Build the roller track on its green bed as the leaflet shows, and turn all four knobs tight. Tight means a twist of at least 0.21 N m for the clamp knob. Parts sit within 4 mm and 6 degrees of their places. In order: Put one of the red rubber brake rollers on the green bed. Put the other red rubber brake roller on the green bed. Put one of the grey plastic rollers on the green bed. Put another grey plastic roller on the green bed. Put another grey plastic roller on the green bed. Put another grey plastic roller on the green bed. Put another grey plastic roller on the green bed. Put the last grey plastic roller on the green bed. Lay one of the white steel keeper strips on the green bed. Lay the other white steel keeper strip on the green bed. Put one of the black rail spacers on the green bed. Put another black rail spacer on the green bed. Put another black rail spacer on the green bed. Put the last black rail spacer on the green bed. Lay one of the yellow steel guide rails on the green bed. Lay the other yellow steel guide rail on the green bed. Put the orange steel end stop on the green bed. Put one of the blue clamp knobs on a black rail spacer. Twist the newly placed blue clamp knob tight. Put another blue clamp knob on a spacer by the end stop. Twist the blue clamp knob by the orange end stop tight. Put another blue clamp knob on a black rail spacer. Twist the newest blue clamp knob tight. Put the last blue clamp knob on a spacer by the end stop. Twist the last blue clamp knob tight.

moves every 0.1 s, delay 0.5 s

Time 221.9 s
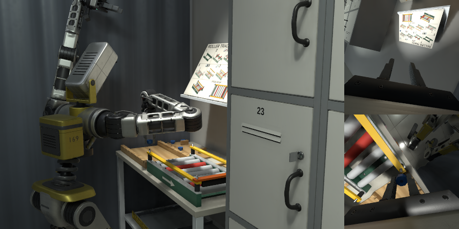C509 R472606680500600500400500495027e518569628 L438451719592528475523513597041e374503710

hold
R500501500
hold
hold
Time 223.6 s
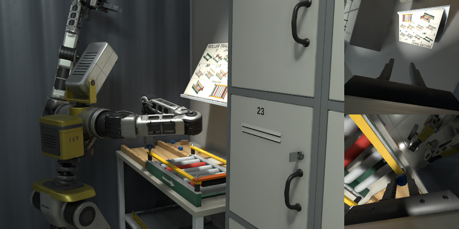C509 R472613678500600500400500494027e518573624 L438451719592528475523513597041e374503710

R500505500
hold
hold
R501501499500523500500
R501501499500545500500e500496498
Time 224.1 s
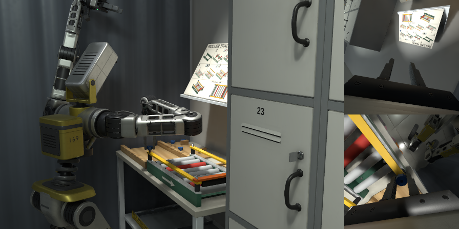C509 R472614678500600500400500494027e518573624 L438451719592528475523513597041e374503710

R501501499499553500500
R501501499500554500500
R501501499500554500500e499495498
R501501499500555500500
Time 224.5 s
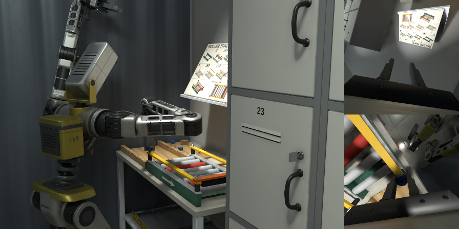C509 R472614678500600500400500498027e518573624 L438451719592528475523513597041e374503710

R501501499500555500500
R501501499500554501500
R501501499500554501500e499496497
R501501499500555500500
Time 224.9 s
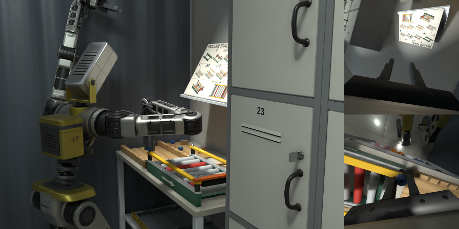C509 R472614678500600500428500570027e518571623 L438451719592528475523513597041e375503710

R501501499500555500500
R501501499500554500500e499495498
R501501499500554500500
R501501499500554500500
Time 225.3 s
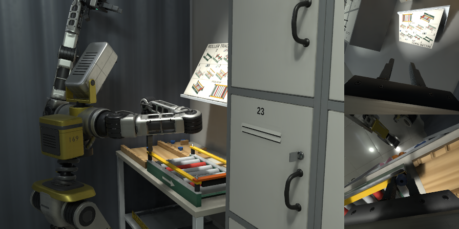C509 R472614678500600500501500600027e518570623 L438451719593528475523513597041e375503710

R501501499500554500500
R501501499500555500500e499495498
R501501499500555500500 Le500499498
R501501499500554500500
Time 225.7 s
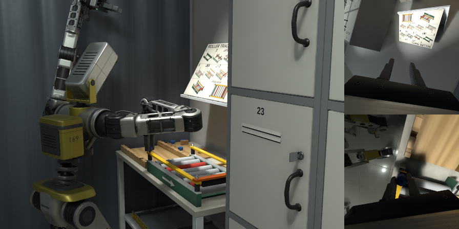C509 R472614678500600500573500568027e518568623 L438451719592528475523513597041e374503711

R501501499500554500500
R500501499500554500500
R500501499500554500500e500495497
R500500499500554501500
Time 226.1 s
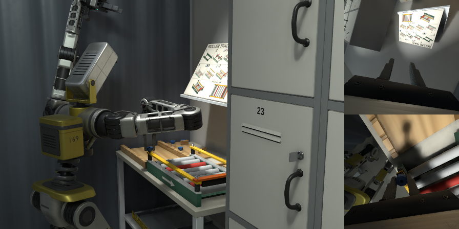C509 R472614678500600500600500504027e517567623 L438451719592528475523513597041e374503711

R500500499500555500500
R500500499500555500500
R500500499500554500500e499494498
R500500499500551500500
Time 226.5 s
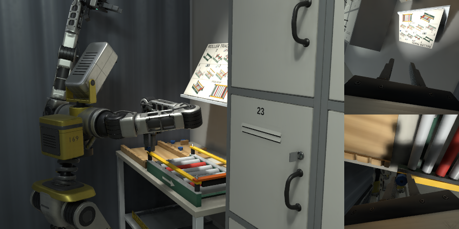C509 R472614678500600500564500423027e517565622 L438451719592528475523513597041e374503710

R500500499500538500500
R500500499500523500500
R500500499500511500500
hold
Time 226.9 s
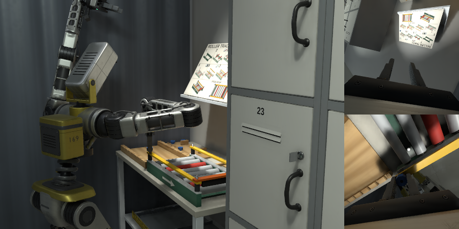C509 R472615678500600500488500401027e517563622 L438451719592528475523513597041e374503710

hold
R500500499500500500511
hold
hold
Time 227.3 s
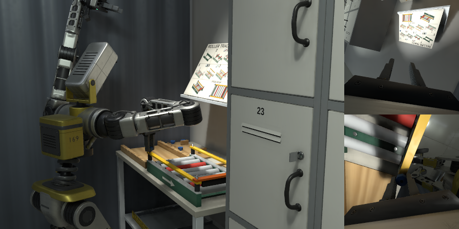C509 R472615678500600500442500419027e517562621 L438451719592528475523513597041e374503710

hold
R500500501500496500500
R500500501500477500500
R500500500500456500500
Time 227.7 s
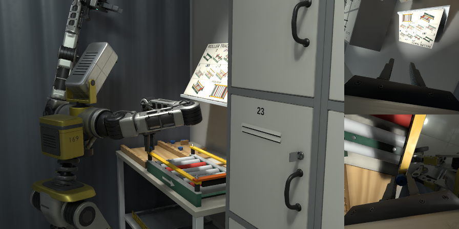C509 R472615678500600500441500420031e517562621 L438451719592528475523513597041e374503710

R500500500500447500500e501502499
R500500500500446500500
R500500500500446500500
R500500500500445500500
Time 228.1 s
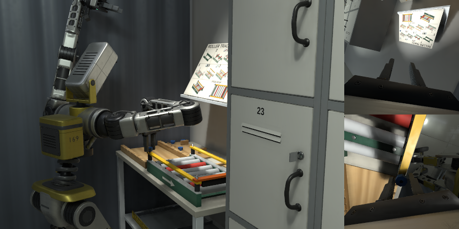C509 R472615678500600500446500416038e517563621 L438451719592528475523513597041e374503710

R500500500500445500500e501503500
R500500500500445500500
R500500500500446500500
R500500500500446500500
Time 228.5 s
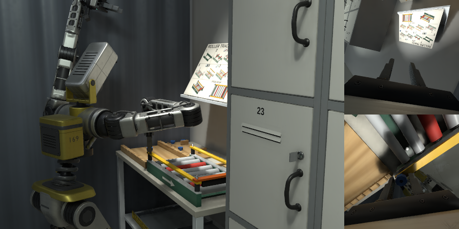C509 R472615678500600500522500402038e517564622 L438451719592528475523513597041e374503711

R500500500500445500500e501502499
R500500500500445500500
R500500500500446500500
R500501500500446500500
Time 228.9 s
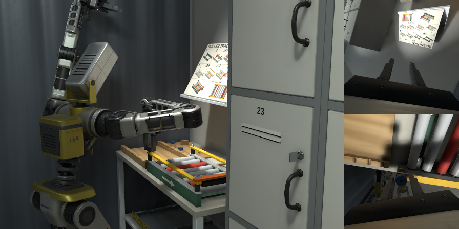C509 R472614678500600500581500442038e517565622 L438451719593528475523513597041e374503710

R500500500500445500500e500503500
R500500500500445500500 Le500500501
R500500500500446500500
R500500500500446500500
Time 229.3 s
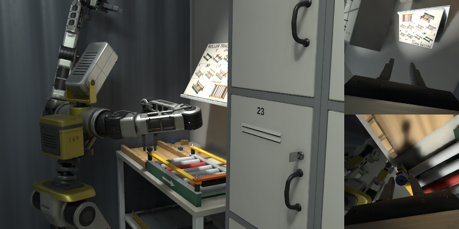C509 R472614678500600500595500530038e517568623 L438451719592528475523513597041e374503710

R500500500500445500500
R500500500500445500500e500502500
R500500500500446500500
R500500500500446500500
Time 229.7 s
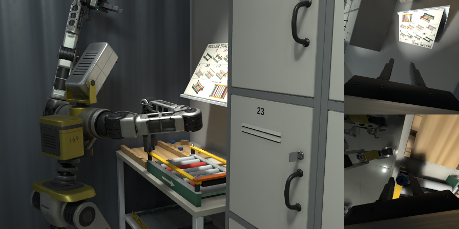C509 R472615678500600500543500590038e518569623 L438451720593528475523513597041e374503710

R500500500500445500500
R500500500500445500500e500502501
R500500500499446500500
R500500500500448500500
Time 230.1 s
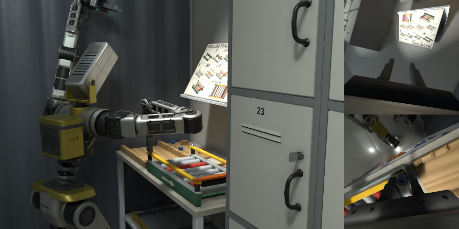C509 R472615678500600500472500596038e518571623 L438451719592528475523513597041e374503710

R500502500500461500500
R501503500500477500500
R501502501500489500500
hold
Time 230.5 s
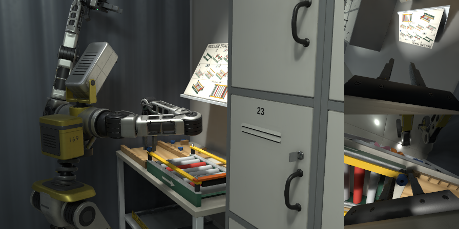C509 R472615678500600500406500535038e518573624 L438451719592528475523513597041e375503709

hold
R499500499500500500481
hold
R501500500
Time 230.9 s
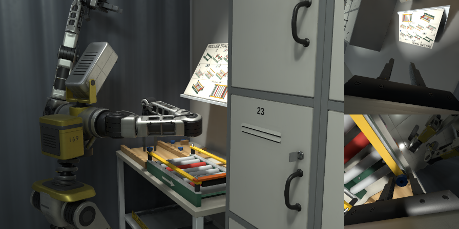C509 R472615678500600500401500488038e518574624 L438451719592528475523513597041e375503709

hold
R501500500500504499500
R501500500500523499500
R501500500500544500500e499494498
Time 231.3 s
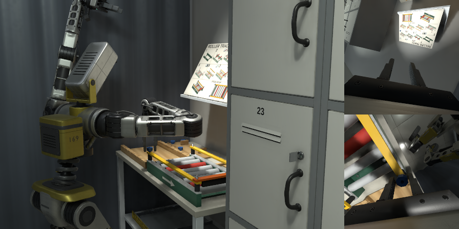C509 R472615678500600500401500484027e518574624 L438451719592528475523513597041e375503709

R501500500500553500500
R501500500500555500500
R501500500500555500500
R501500500499555500500e500494499
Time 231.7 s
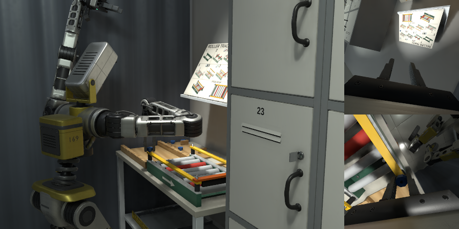C509 R472615678500600500400500499027e518574624 L438451719592528475523513597041e375503710

R501500500499556500500
R501500500500556500500
R501500500500555500500
R501500500499555500500
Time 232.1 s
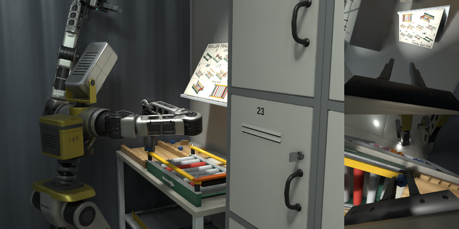C509 R472615678500600500430500571027e518573623 L438451719592528475523513597041e374503710

R501500500499556500500e500494499
R501500499500556500500 Le499501502
R501499499500555500500
R501499499499555500500
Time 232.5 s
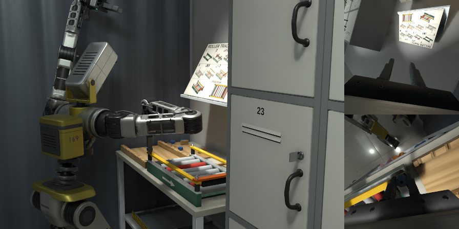C509 R472615678500600500505500600027e518571623 L438451719593528475523513597041e375503710

R501499499499555500500
R501499499499555500500e499494500
R501499499499556500500
R501499499499556500500
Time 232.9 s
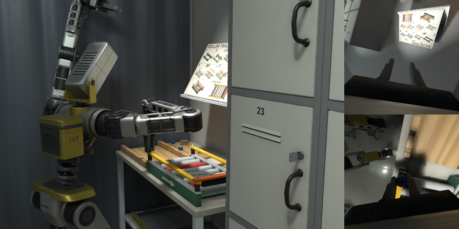C509 R472616678500600500577500564027e518569622 L438451719592528475523513597041e374503710

R501499499500555500500
R501499499500555500500e499493498
R501499499499555500500 Le501500499
R501499499500556500500
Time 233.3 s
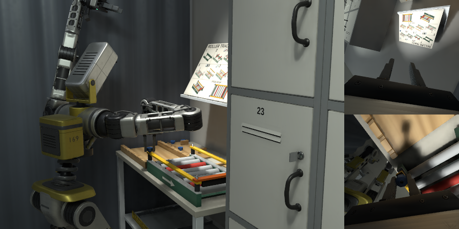C509 R472616679500600500599500487027e517567622 L438451719592528475523513597041e374503710

R501499499500556500500
R500499499500555500500
R500499499500555500500e499494499
R500499500500553500500
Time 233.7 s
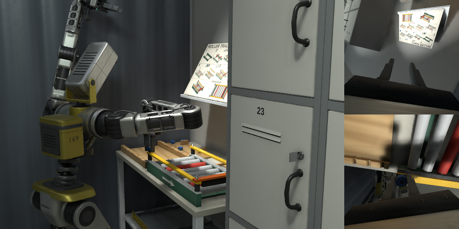C509 R472616678500600500558500419027e517565622 L438451719593528475523513597041e375503710

R500499500500540500500
R501499500500524501500
R501499500500511500500
hold
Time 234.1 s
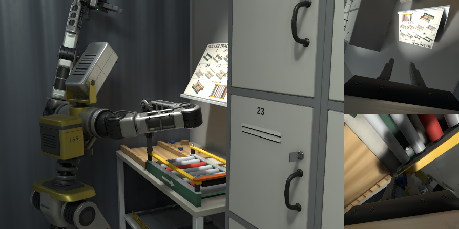C509 R472616678500600500479500402027e517564622 L438451720592528475523513597041e375503710

R501499500500500500500
hold
R501499500500500500511
hold
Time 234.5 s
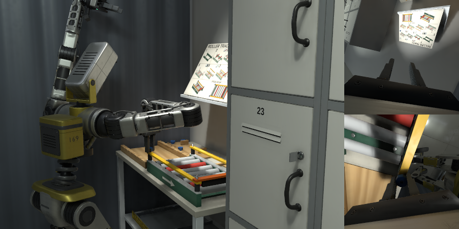C509 R472616678500600500442500419027e517563621 L438451719592528475523513597041e375503710

R500499500
hold
R499500500500496500500
R500500500500477500500
R500500500500456500500e500501500
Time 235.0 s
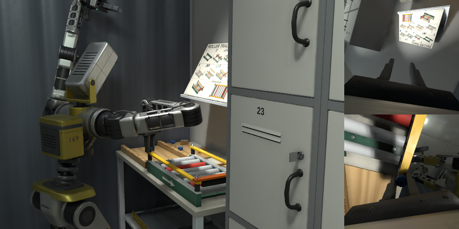C509 R472616678500600500441500419035e517563621 L438451719592528475523513597041e375503710

R500500500500447500500 Le499500501
R500500500500446500500
R500500499500446500500
R500500500500445500500
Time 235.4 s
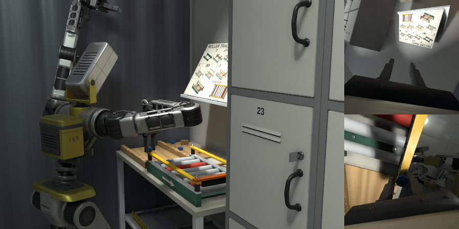C509 R472615678500600500443500418038e517563621 L438451719592528475523513597041e375503710

R500500500500445500500
R500500500501446500500e500502499
R500501500501446500500
R500500500500445500500
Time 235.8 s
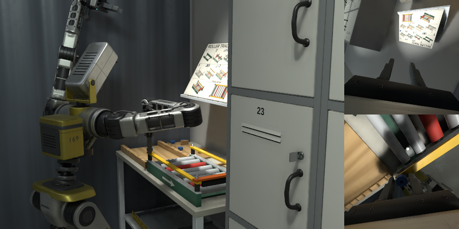C509 R472615678500600500522500402038e517565622 L438451719592528475523513597041e374503710

R500500500500445500500
R500500500500446500500e500502500
R500500500500446500500 Le500501501
R500500500500445500500
